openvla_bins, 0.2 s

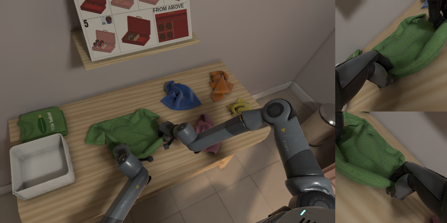R -19 131 1102, -10 58 81, -56 -71 44, 8, tips 17 36 122, 25 59 123, 6 62 123, -14 59 121. L -192 217 1021, -10 56 82, 45 76 -47, 3, tips 18 -41 121, 25 -59 123, 6 -61 123, -14 -59 121. Base. Camera 1757, 10 -58 -81

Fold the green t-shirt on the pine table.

128 127 128 128 128 128 0 130 138 124 127 122 126 128 125 127 128 128 128 128 128 128 128 128 128 0 129 123 125 128 131 126 128 130 127 128 128 128 128 128 128
